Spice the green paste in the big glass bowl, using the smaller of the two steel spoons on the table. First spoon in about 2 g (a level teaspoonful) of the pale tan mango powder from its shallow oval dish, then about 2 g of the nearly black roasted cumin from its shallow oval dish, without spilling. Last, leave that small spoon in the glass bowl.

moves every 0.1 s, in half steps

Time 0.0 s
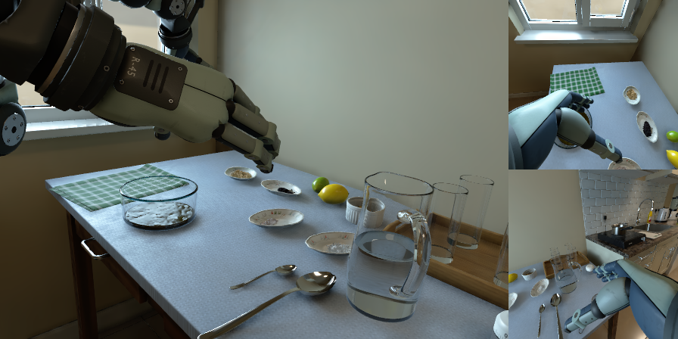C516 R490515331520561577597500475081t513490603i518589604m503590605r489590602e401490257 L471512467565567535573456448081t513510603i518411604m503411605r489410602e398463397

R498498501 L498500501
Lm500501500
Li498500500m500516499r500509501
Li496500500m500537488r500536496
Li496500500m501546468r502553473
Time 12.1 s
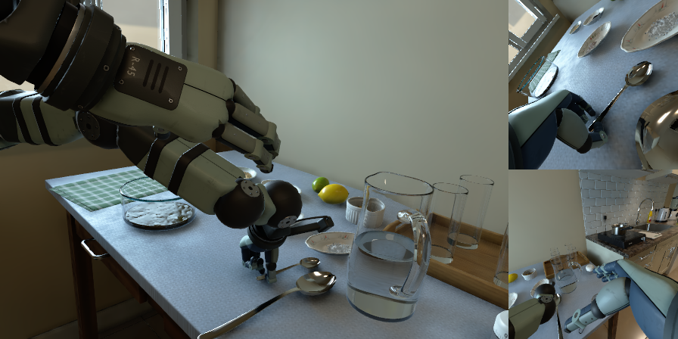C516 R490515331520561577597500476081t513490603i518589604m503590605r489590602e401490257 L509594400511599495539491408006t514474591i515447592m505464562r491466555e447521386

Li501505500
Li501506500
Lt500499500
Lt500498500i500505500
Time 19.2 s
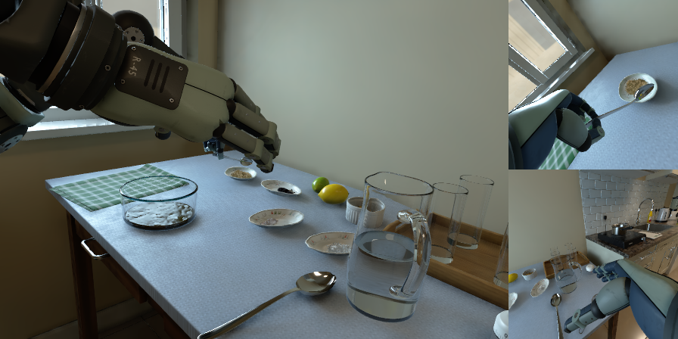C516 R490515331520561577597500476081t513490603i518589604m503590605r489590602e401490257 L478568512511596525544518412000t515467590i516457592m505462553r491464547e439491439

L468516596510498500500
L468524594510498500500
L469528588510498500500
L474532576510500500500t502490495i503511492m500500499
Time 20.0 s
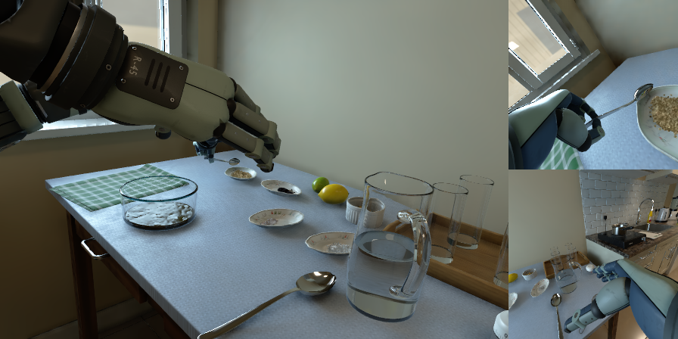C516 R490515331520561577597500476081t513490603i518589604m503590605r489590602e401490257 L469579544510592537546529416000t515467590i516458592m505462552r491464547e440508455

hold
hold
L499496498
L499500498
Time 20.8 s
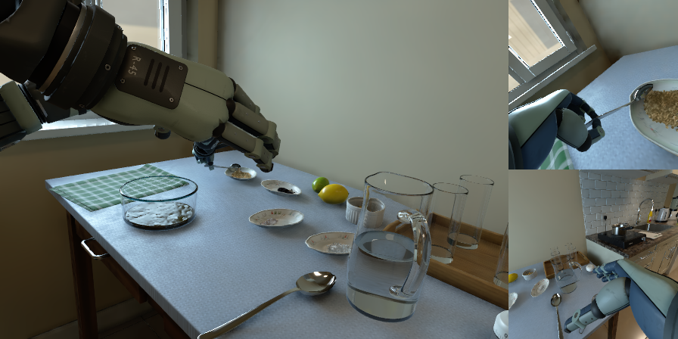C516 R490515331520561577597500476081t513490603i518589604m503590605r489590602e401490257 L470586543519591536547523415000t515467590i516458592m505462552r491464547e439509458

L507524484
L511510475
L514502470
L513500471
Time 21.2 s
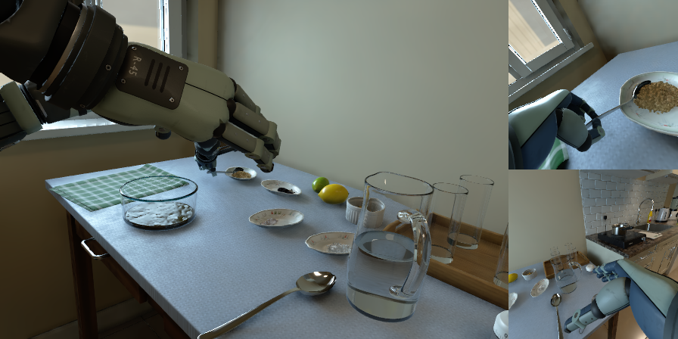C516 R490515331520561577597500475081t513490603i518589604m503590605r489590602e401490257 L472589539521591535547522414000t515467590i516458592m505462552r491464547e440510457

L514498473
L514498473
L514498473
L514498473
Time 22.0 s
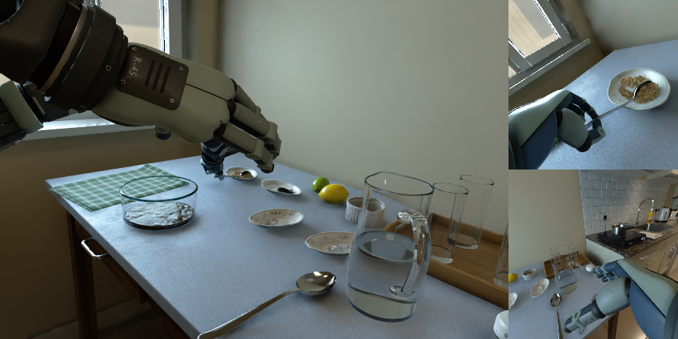C516 R490515331520561577597500476081t513490603i518589604m503590605r489590602e401490257 L478589529524592531549516414000t515468591i516458591m505462552r491464547e442508453

L499500496473492480500
L497500497472490479500t501495498
L500500497471490477500
L500500497471492477500
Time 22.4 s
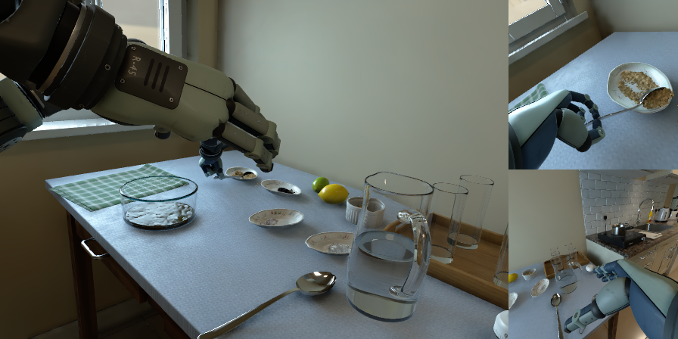C516 R490515331520561577597500476081t513490603i518589604m503590605r489590602e401490257 L479589527538592512556487418000t515469591i519459591m505462552r491464547e435503460

L500498497472492476500
L499498496474490478500
L499500496472490479500
L499500496474492478500
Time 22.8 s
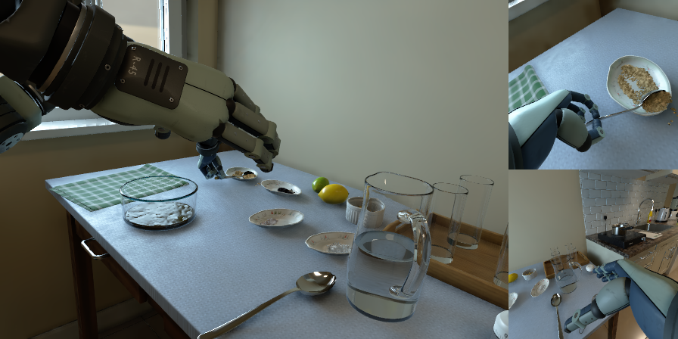C516 R490515331520561577597500476081t513490603i518589604m503590605r489590602e401490257 L480590527552585496557462427000t515469591i519459591m505462552r491464547e426501468

L499502496472492476500
L499502496472490476500
L499500496472490476500
L501500494474492478500t502494497
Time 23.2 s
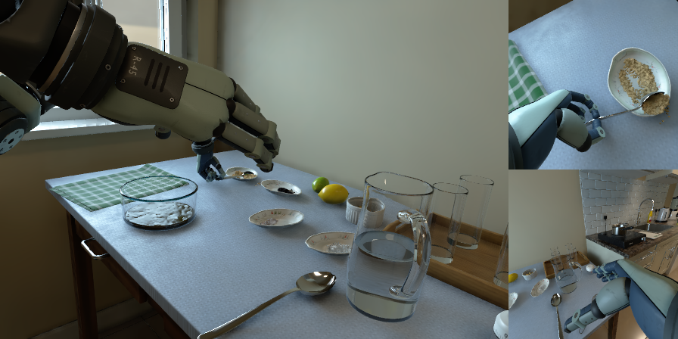C516 R490515331519561577597500476081t513490603i518589604m503590605r489590602e401490257 L480590525567573484553439441000t515469591i519459591m505462552r491464547e416503476

L501500494474490478500
L503500495472490476500
L502498493472490479500
L501496494471490480500
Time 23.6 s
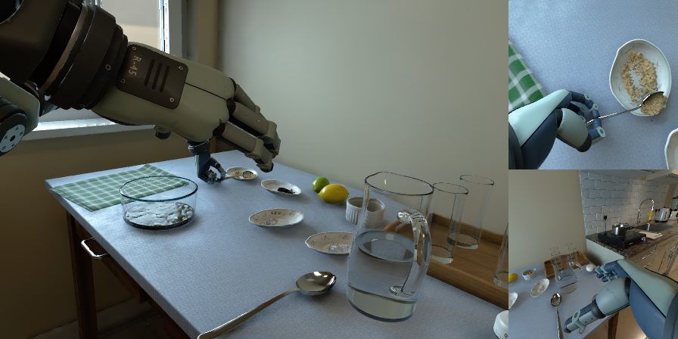C516 R490515331519561577597500476081t513490603i518589604m503590605r489590602e401490257 L481590524577559477546423457000t515469591i519458591m505462552r491464547e408508482

L502494493471490480500
L503494495471488480500
L502494496472488482500
L501494494472488482500
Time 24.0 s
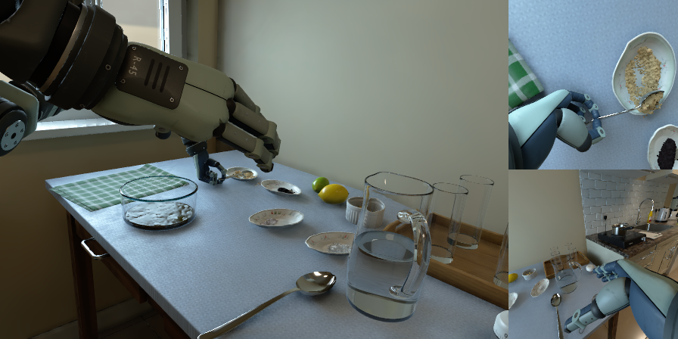C516 R490515331519561577597500476081t513490603i518589604m503590605r489590602e401490257 L483589524588540472536408481000t515469591i519458591m505462552r491464547e402515486

L501492494471488480500
L502494496471490480500
L500492497473490480500t503493496
L502492499475490479500t503491495i499508494e479520507
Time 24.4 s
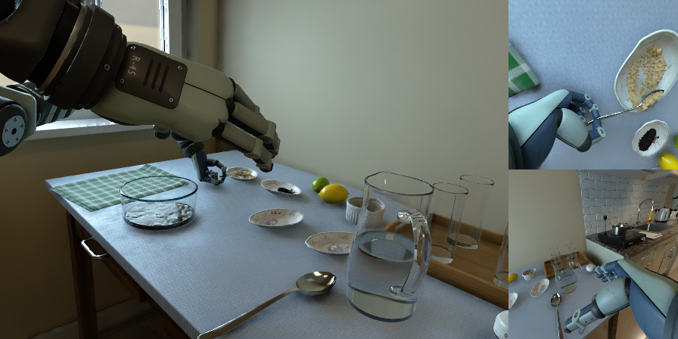C516 R490515331520561577597500476081t513490603i518589604m503590605r489590602e401490257 L483587523593523473525403501000t515469591i519458591m505462552r491464547e396522489

L502490499478490477500e491502502
L495484497478490477500t503490494i500509493e491502502
L492476499491494479500t503489494e493498501
L491470505506498482500t502492496i501506496e496488498
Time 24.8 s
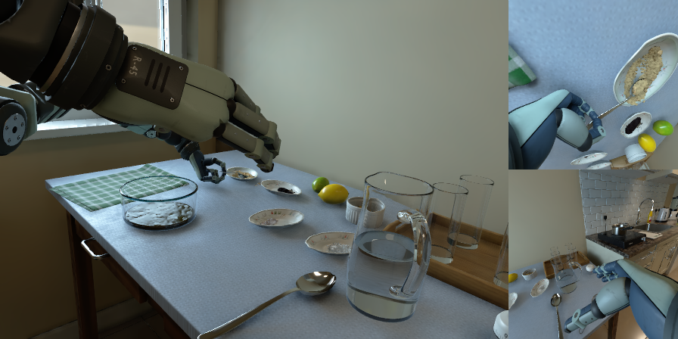C516 R490515331520561577597500476081t513490603i518589604m503590605r489590602e401490257 L483583524597504477508401514000t516468590i516458591m505462552r491464547e394523490

L491466508517500486500t501495498i501504498e502474496
L490462510524502488500e504466492
L490468510522502492500i500505497e508472494
L492476506516502494500e506480495
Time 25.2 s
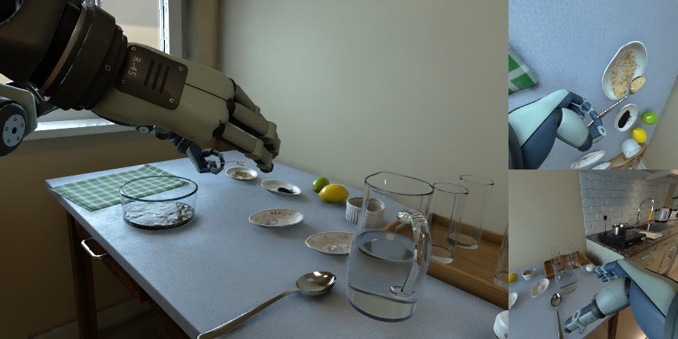C516 R490515331520561577597500476081t513490603i518589604m503590605r489590602e401491257 L482576526597501476501400499000t517468591i517458592m505462552r491464547e395516489

L495486504509500495500e505490496
Le502498499
Lt500494497i500506496
hold
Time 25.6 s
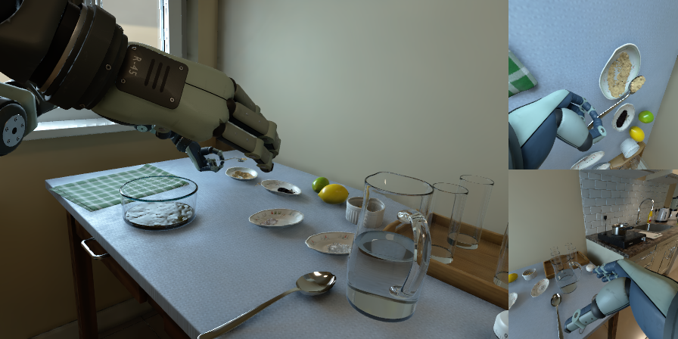C516 R490515331520561577597500476081t513490603i518589604m503590605r489590602e401490257 L481575526597500476499400497000t517468591i517458592m505462552r491464547e395515488

Lt500493497
hold
L499496496t500493496
L501496494i501507495
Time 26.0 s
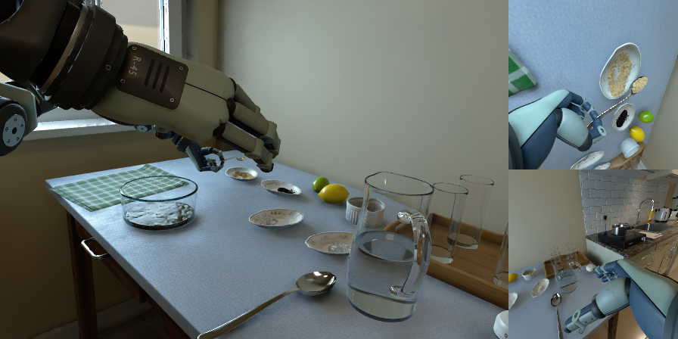C516 R490515331520561577597500476081t513490603i518589604m503590605r489590602e401490257 L482575526597500476499400497000t516468591i517458592m505462552r491464547e395515488

L501496494
Lt501493496
Lt501492496
hold
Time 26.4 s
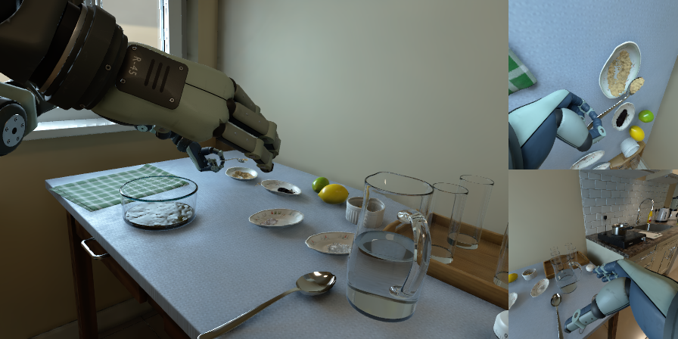C516 R490515331520561577597500475081t513490603i518589604m503590605r489590602e401490257 L482575526597500476499400497000t516468591i516458591m505462552r491464547e395514488

hold
hold
hold
L496498498504500499500
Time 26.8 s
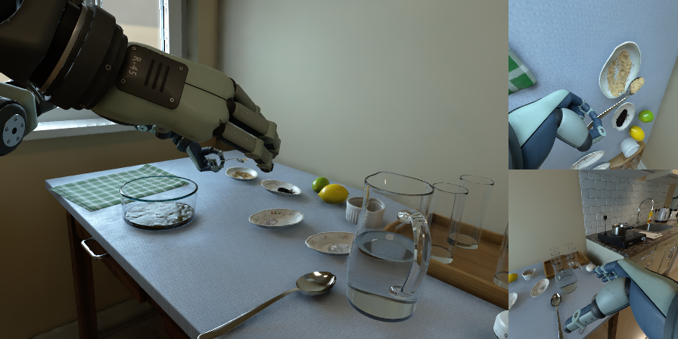C516 R490515331520561577597500476081t513490603i518589604m503590605r489590602e401490257 L482575526597500476499400497000t516468591i516458591m505462552r491464547e395514488

L496498498506500498500
L496498498509500495500
L496498498512502493500e511496494
L491494492515504490500
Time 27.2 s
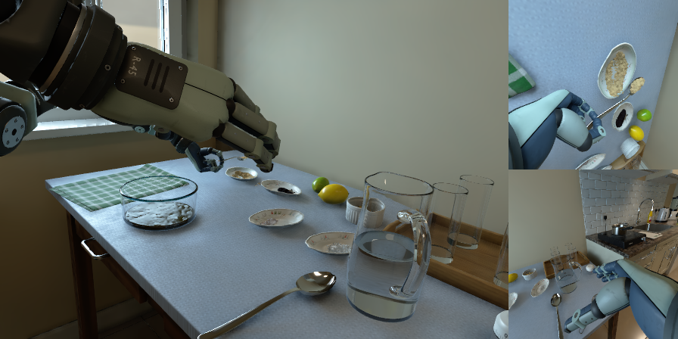C516 R490515331520561577597500476081t513490603i518589604m503590605r489590602e401490257 L481575526597498476496401491000t516468591i516458591m505462552r491464547e396513488

L484486487515506490500e515484493
L475476476514508491500e520470486
L464470465511512494500e523462481
L455462452506514495500e525456477
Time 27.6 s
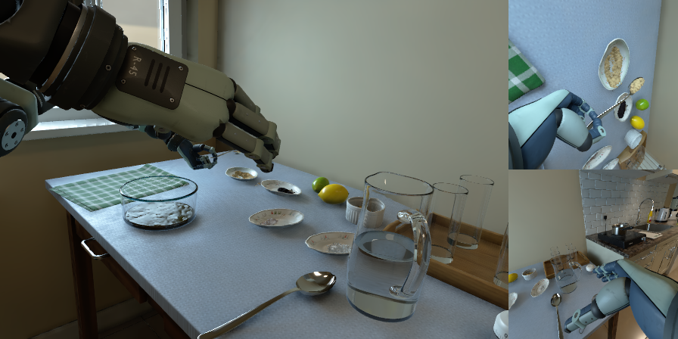C516 R490515331520561577597500476081t513490603i518589604m503590605r489590602e401491257 L475570519595495468488403481000t516468591i516458591m505462552r491464547e400507485

L446458441503516497500e517448473
L441462432502518499500t500491495i502508495e508448472
L439466426502518499500t500490494i502509494
L438470422500516500500t500489494
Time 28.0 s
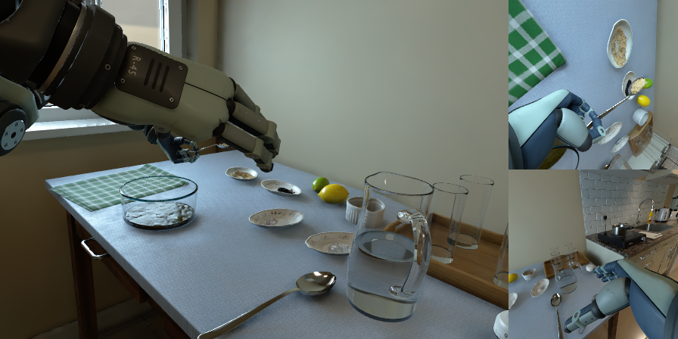C516 R490515331520561577597500476081t513490603i518589604m503590605r489590602e401490257 L465563507591495458486403481000t516468590i516458591m505462552r491464547e403496478

L439476420500516500500i502510493e493454472
L439480420500516500500t501489494e482458476
L439484420500516500500e477460478
L438488419500516500500e477464478
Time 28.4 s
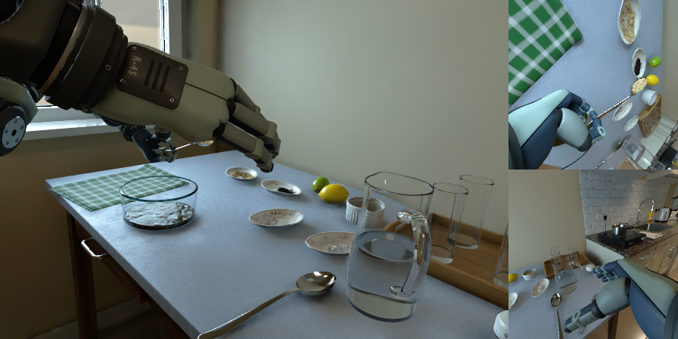C516 R490515331520561577597500476081t513490603i518589604m503590605r489590602e401490257 L450559488585495448484403483000t516468590i516458591m505462552r491464547e400486473

L438494419500518500500e488474482
L438500422501520502500e496484485
L439508426501520502500e485484491
L441514429498518504500e488490495
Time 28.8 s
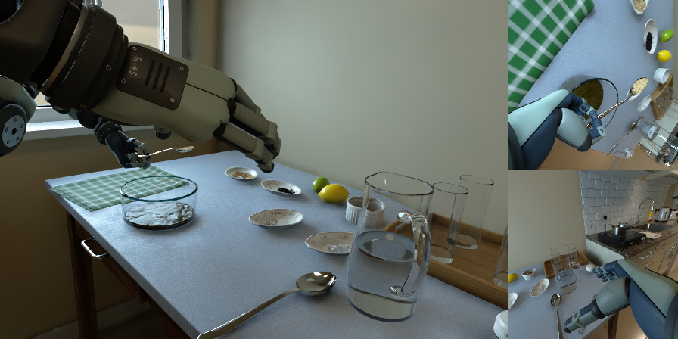C516 R490515331519561577597500476081t513490603i518589604m503590605r489590602e401490257 L437560471578496437482403485000t516468590i516458591m505462552r491464547e397481469

L444518435498518510500e505496493
L446522441497516515500
L451520447497512521500
L460516455494508528500
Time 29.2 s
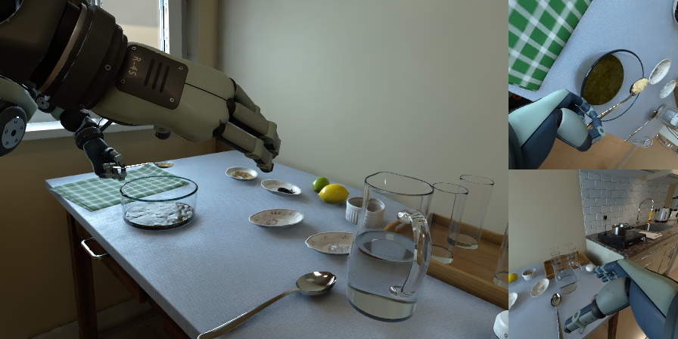C516 R490515331520561577597500475081t513490603i518589604m503590605r489590602e401490257 L427564460572502431491401488000t516468590i516458591m505462552r491464547e400480467

L469510466494506534500
L481506477495506535500
L490502488498506535500t500492496i501507496
L499498496499506537500
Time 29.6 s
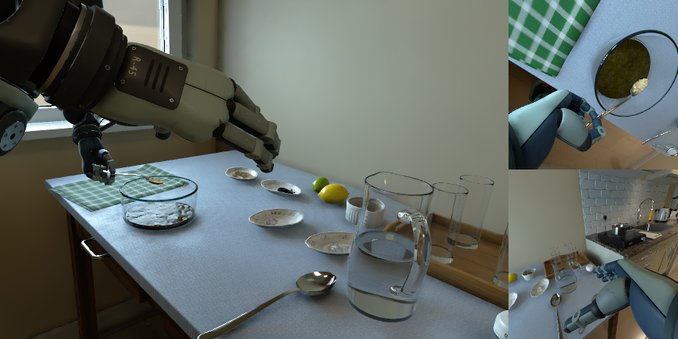C516 R490515331520561577597500475081t513490603i518589604m503590605r489590602e401490257 L422566455566520427520402491000t516468591i517458592m505462552r491464547e409477458

L505494503501508536500i501507495
L511494507501510536500i501508495
L513492510502510534500t500491495i501508494
L515492509504512533500t501490494i502509493
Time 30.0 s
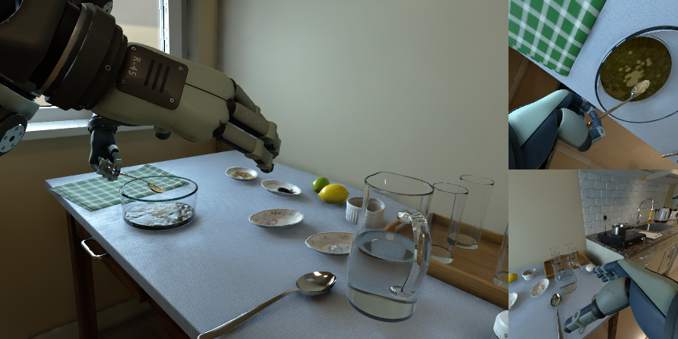C516 R490515331520561577597500475081t513490603i518589604m503590605r489590602e401490257 L424566456554535424541410488000t515468591i517458592m505462552r491464547e418475447

L516492507504514533500t501489494i502510493
L516492507505516532500
L518492509507518531500
L515494509509520526500e534516469
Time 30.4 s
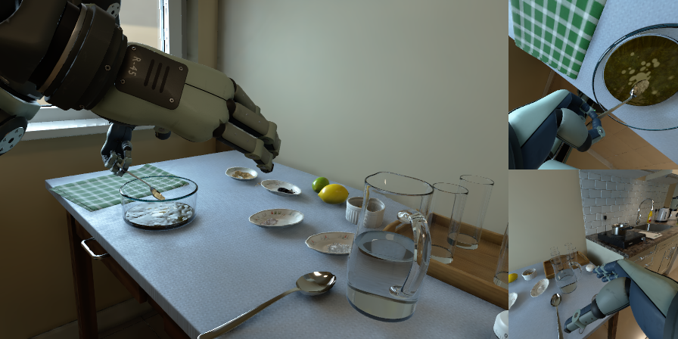C516 R490515331520561577597500475081t513490603i518589604m503590605r489590602e401490257 L428564458535550421560423478000t515468590i516458591m505462552r491464547e424476439

L514494507509522524500
L512494508511526520500
L512494508512528518500
L511494507512530518500t501493496i502507495
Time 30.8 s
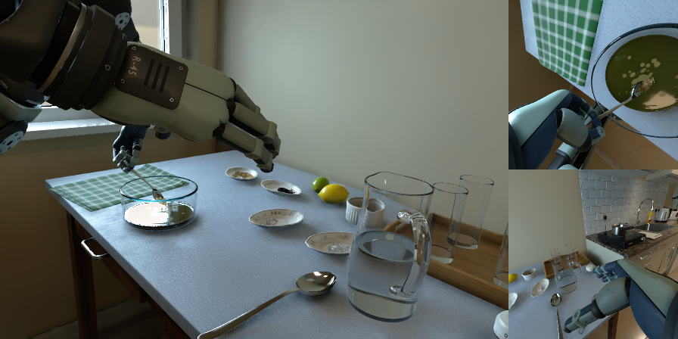C516 R490515331520561577597500475081t513490603i518589604m503590605r489590602e401490257 L430564460511561421566436460000t515468590i516458591m505462552r491464547e431479432

L509494505512530518500t500494497i501506496
L511494504512530518500
L511494504513530515500
L508496504513530513500
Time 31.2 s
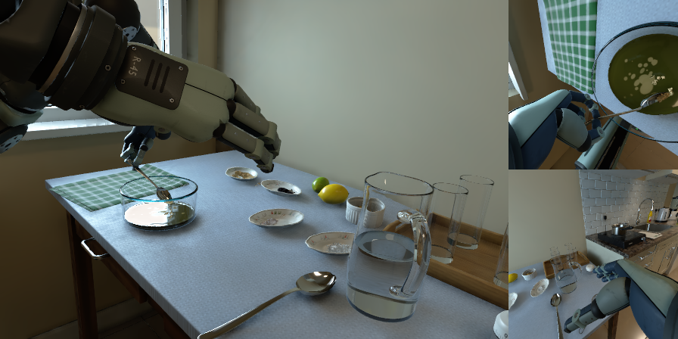C516 R490515331520561577597500475081t513490603i518589604m503590605r489590602e401490257 L432563461485568428562449440000t514468591i519458592m505462552r491464547e438484422

L507496502515530511500
L505496503516532510500
L504498502516532507500
L503498503515534506500t503494497e521548431
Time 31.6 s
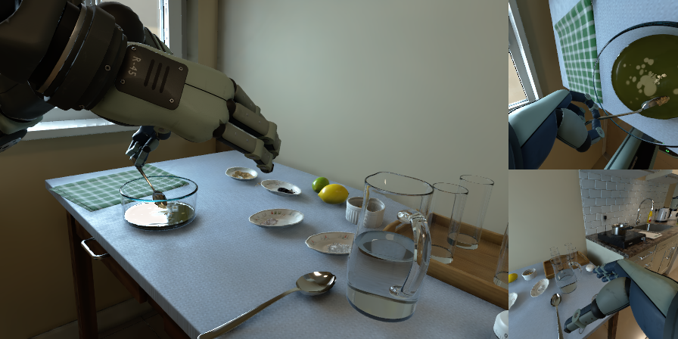C516 R490515331520561577597500475081t513490603i518589604m503590605r489590602e401490257 L433563462462574444547463420000t514468591i520458591m505462552r491464547e443492409

L503498503515534506500
L501498502515532506500
L501496502514530504500
L501496502511524504500
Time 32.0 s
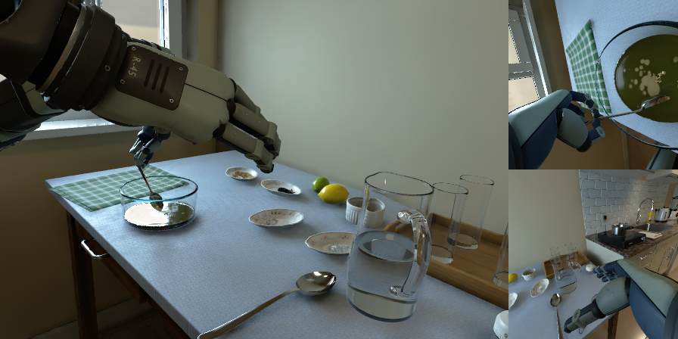C516 R490515331520561577597500475081t513490603i518589604m503590605r489590602e401490257 L434562463450577460530472409000t514468591i520458592m505462552r491464547e444501395

L500498500507514502500
L498500501e506520492
Le513528503
Lt504493496i498506495e511526504
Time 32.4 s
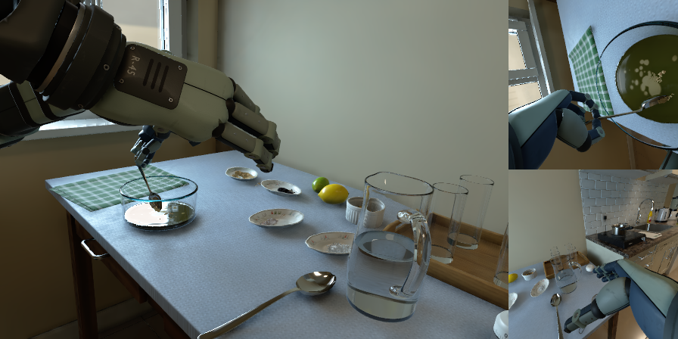C516 R490515331520561577597500476081t513490603i518589604m503590605r489590602e401490257 L434562463446577466524476406000t514468591i520458592m505462552r491464547e445506391

L498500501500502500500
L498498501503506500500e505522493
Li501505497
hold
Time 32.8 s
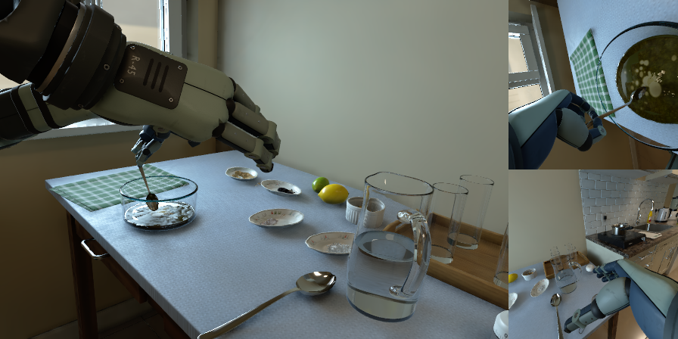C516 R490515331520561577597500475081t513490603i518589604m503590605r489590602e401490257 L434562463445578469522477405000t517468590i517458591m505462552r491464547e446510390

hold
hold
Lt501494497i499507496
hold
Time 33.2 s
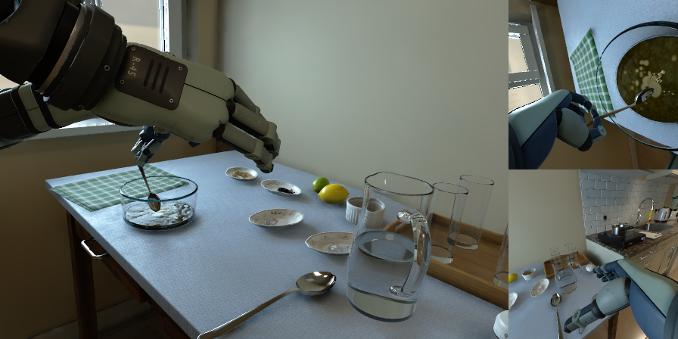C516 R490515331520561577597500476081t513490603i518589604m503590605r489590602e401490257 L434562463445578468522477405000t517468590i518457592m505462552r491464547e446510390

L498500501
L497502503
hold
hold
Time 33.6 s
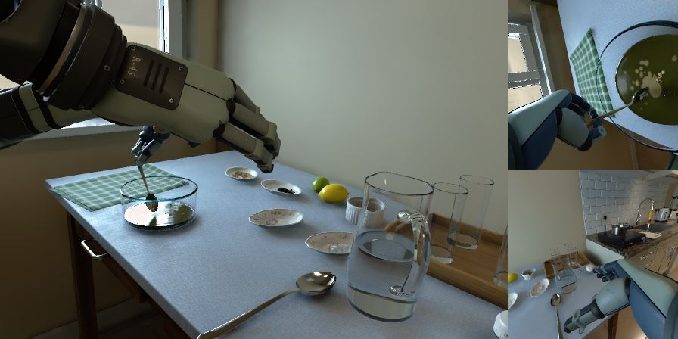C516 R490515331520561577597500476081t513490603i518589604m503590605r489590602e401490257 L434562463445578468522477405000t516468590i517458592m505462552r491464547e447511390

hold
hold
hold
hold
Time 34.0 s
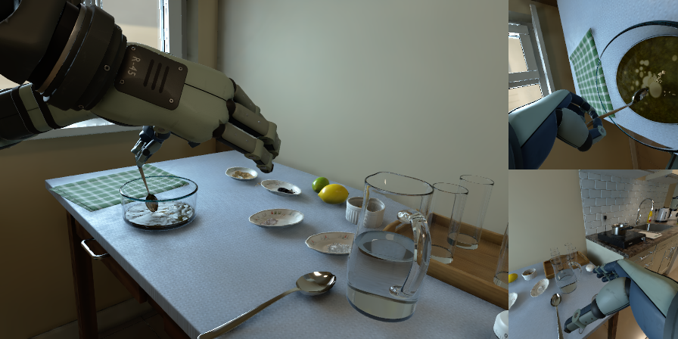C516 R490515331520561577597500476081t513490603i518589604m503590605r489590602e401490257 L434562463445578468522477405000t516468590i517458592m505462552r491464547e447511390

hold
hold
hold
hold
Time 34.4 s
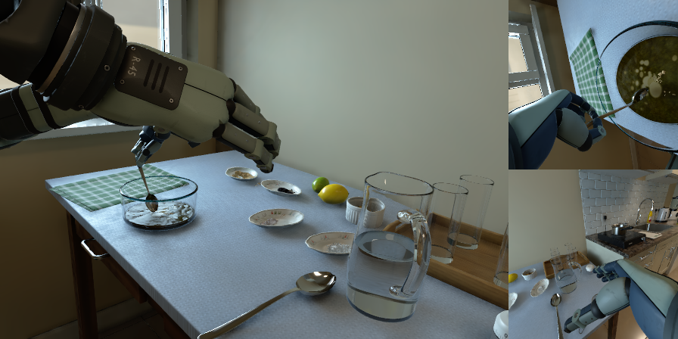C516 R490515331520561577597500476081t513490603i518589604m503590605r489590602e401490257 L434562463445578469522477405000t516468590i517458592m505462552r491464547e447511390

hold
hold
hold
hold
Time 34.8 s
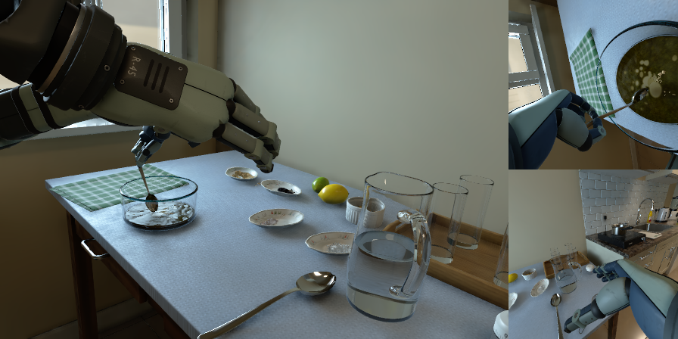C516 R490515331520561577597500476081t513490603i518589604m503590605r489590602e401490257 L434562463445578469522477405000t516468590i517458592m505462552r491464547e447511390

L494488499503498497500e502510496
L492476496505498493500e505526493
L491462492511496488500e508542494
L491450492517494483500e506542495
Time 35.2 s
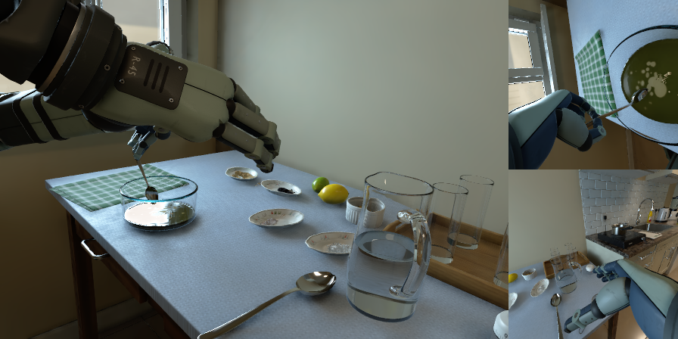C516 R490515331520561577597500476081t513490603i518589604m503590605r489590602e401490257 L433558462449581471522480405000t516468590i517458592m505462552r491464547e447516389

L492450499519492479500e503524495
L495458509522490477500t500493497e500510497
L503474526522490477500
L513492541522490477500e498488504
